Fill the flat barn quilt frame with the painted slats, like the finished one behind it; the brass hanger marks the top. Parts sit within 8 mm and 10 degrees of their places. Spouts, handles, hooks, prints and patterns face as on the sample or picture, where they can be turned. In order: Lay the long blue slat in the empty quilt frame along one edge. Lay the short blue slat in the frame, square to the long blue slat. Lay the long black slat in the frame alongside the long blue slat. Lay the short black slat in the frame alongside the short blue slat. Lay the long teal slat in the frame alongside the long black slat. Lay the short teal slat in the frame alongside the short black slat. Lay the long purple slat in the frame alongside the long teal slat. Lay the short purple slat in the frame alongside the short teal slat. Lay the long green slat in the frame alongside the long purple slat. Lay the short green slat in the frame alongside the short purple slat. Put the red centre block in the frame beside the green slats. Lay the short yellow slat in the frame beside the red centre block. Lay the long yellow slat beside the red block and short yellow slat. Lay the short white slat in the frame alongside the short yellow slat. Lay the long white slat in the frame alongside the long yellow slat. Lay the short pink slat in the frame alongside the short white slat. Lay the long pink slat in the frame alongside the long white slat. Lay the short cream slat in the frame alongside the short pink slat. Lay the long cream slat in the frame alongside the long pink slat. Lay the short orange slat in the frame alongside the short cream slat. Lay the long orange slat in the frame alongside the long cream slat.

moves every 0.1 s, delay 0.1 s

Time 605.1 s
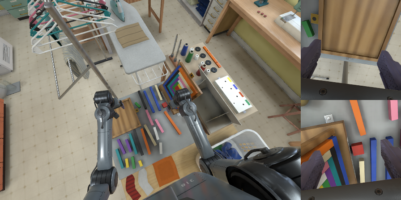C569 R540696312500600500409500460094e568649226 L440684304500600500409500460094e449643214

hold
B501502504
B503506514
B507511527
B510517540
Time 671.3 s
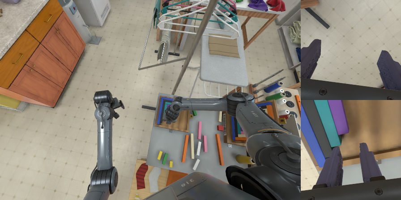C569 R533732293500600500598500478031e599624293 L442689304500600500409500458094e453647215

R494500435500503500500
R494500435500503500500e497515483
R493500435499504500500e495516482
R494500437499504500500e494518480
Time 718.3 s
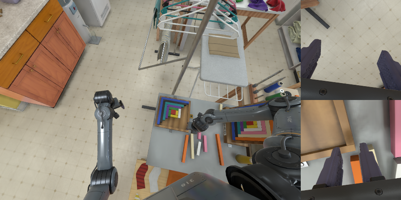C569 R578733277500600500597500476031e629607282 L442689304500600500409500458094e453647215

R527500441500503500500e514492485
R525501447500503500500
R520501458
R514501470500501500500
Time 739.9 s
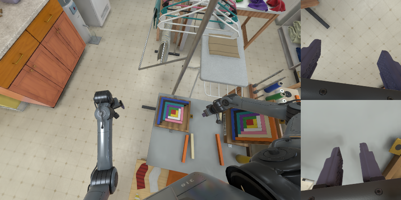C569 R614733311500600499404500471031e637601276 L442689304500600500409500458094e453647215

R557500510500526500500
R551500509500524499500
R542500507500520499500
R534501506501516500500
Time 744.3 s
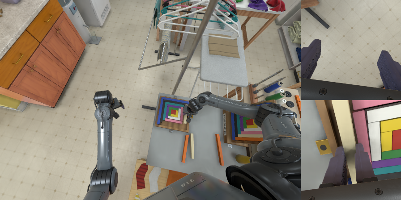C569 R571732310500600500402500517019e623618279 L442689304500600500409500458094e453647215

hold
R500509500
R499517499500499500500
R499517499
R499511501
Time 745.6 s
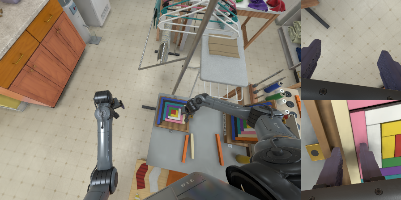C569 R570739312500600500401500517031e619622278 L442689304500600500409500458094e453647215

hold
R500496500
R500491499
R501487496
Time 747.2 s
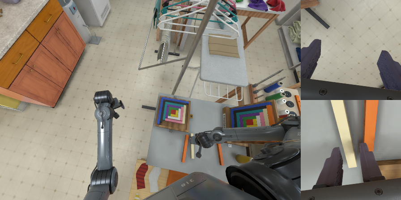C569 R580732256500600500400500509031e638609264 L442689304500600500409500458094e453647215

R502501490
hold
hold
hold
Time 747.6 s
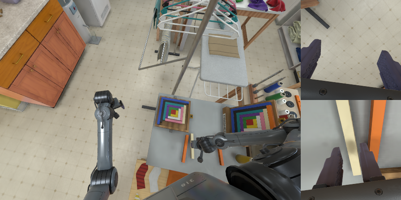C569 R581732252500600500400500508031e639609262 L442689304500600500409500458094e453647215

hold
hold
hold
R499500501
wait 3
R500507498
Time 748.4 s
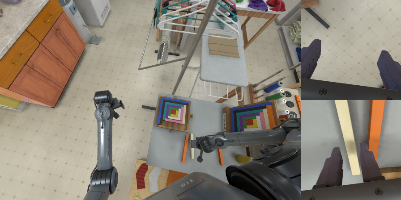C569 R581732252500600500400500508031e639609262 L442689304500600500409500458094e453647215

R500515496
R500519495
R499519497
R499514498
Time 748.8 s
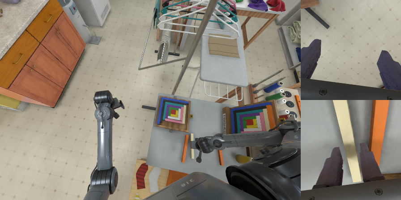C569 R581738251500600500400500508031e637613260 L442689304500600500409500458094e453647215

R500508499500500501470
R501504500e498502503
hold
hold
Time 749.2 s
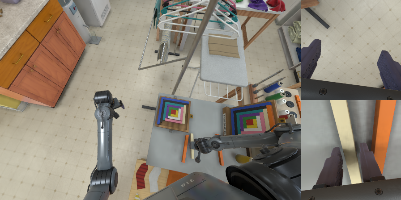C569 R581742250500600500400500508031e636616259 L442689304500600500409500458094e453647215

hold
hold
R500498500
R500492500
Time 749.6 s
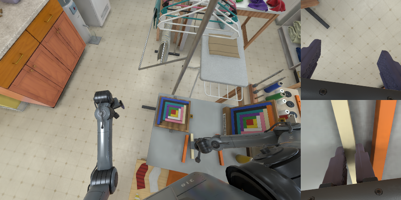C569 R581742251500600500400500508019e636616260 L442689304500600500409500458094e453647215

R500486500
R500479501
R499476502500498499500
R495479507500493500500
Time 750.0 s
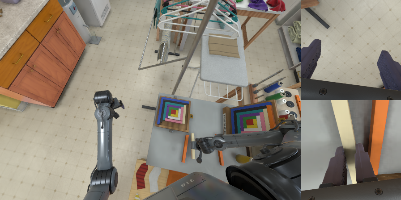C569 R581735251500600500400500508019e638612261 L442689304500600500409500458094e453647215

R489486513500487500500
R482493521500478500500
R475498529500470500500
R471500536500464500500
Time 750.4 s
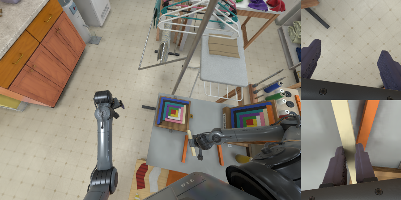C569 R575730258500600500402500481019e638610265 L442689304500600500409500458094e453647215

R469501539500460500500
R469500539500459500500e474517523
R469500540500459499500
R470501539500461499500
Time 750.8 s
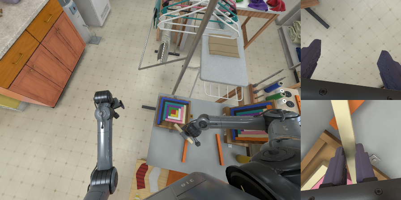C569 R561730275500600500430500428019e628617273 L442689304500600500409500458094e453647215

R471502535499463500500
R477503528500470500500
R483503521500478500500
R490504512500487500500
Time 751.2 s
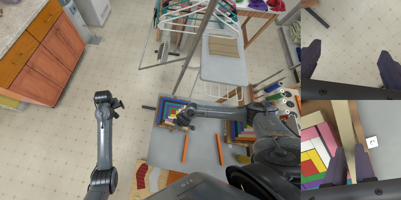C569 R549731289500600500474500403019e616622281 L442689304500600500409500458094e453647215

R495503506500494500500
hold
hold
hold
hold
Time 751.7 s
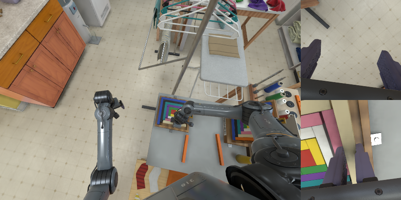C569 R547732291500600500483500402019e613623283 L442689304500600500409500458094e453647215

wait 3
R501509499
R501518500
R499517500
R498511501
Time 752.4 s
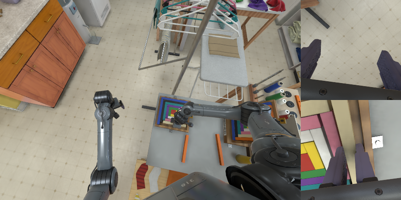C569 R548736291500600499483499402019e612625282 L442689304500600500409500458094e453647215

R498506504
R497502507500500500512
R497500506
R499500502
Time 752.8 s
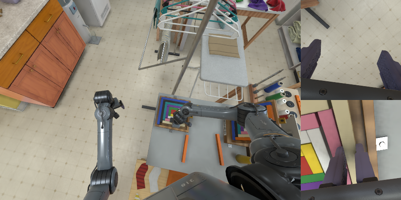C569 R547739292500600500483500402019e609627282 L442689304500600500409500458094e453647215

hold
hold
hold
R500495500
R500490499500499500500
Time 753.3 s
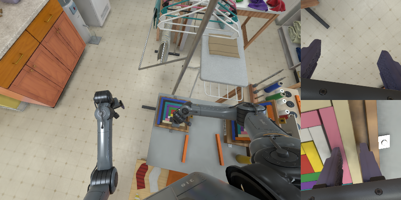C569 R546739293500600500483500402031e609627283 L442689304500600500409500458094e453647215

R501486497500497500500
R503485492500493500500
R508487481500484500500
R512491470500475500500e515487500
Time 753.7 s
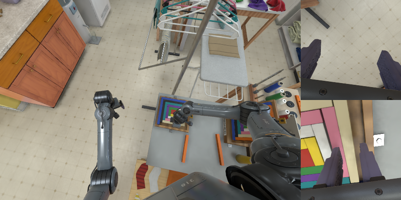C569 R547733291500600500488500401031e612624283 L442689304500600500409500458094e453647215

R516496459500466500500e516487498
R518499453500459500500e516489495
R520500447500456500500e516490494
R520500447500455500500
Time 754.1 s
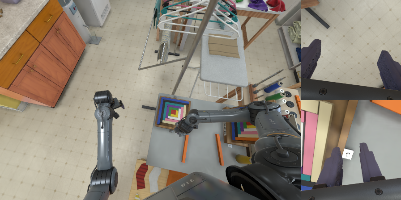C569 R554731275500600500537500407031e619619282 L442689304500600500409500458094e453647215

R520500449500456500500
R519501452500458500500
R516501460500465500500
R512501470500474500500
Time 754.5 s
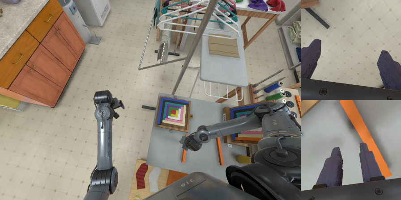C569 R563731252500600500586500449031e624616279 L442689304500600500409500458094e453647215

R507501482500484500500
R503501491500492500500
R500501498500497501500
hold
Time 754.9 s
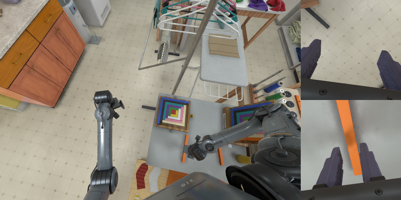C569 R567731243500600500597500475031e624617278 L442689304500600500409500458094e453647215

hold
R500500500
R500501500
R501508503
R502515506
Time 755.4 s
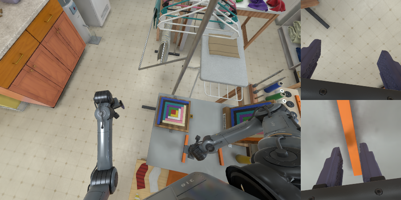C569 R567732243500600500597500475031e624617278 L442689304500600500409500458094e453647215

R501519507
R501520506
R501516503
R500510501499500500470
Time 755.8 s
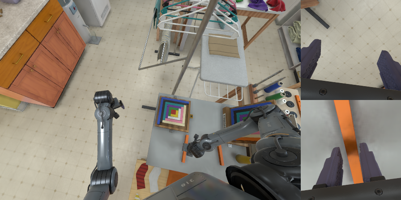C569 R567740246500600500597500475031e622620278 L442689304500600500409500458094e453647215

R500504500
hold
hold
hold
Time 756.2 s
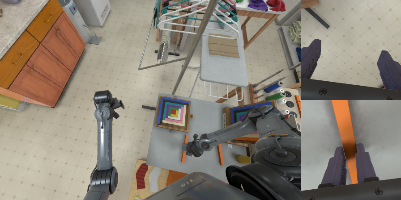C569 R567742246500600499597500475019e621621278 L442689304500600500409500458094e453647215

hold
R500499500
R500493500
R500485500
R501479501
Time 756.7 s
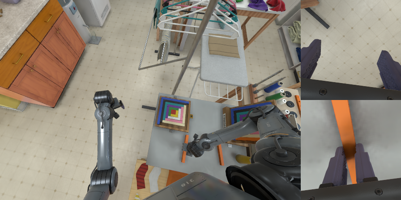C569 R567740246500600499597500475019e621620278 L442689304500600500409500458094e453647215

R501476503e508486506
R502480511
R503486520500499499500
R505493533500498500500
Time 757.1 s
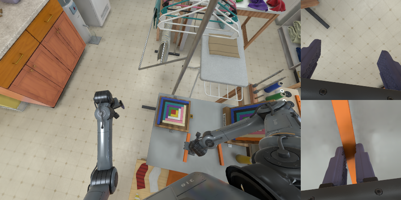C569 R568731249500600500597500475019e625614280 L442689304500600500409500458094e453647215

R507498545
R509500555500498500500
R509500561
R509500563500498500500
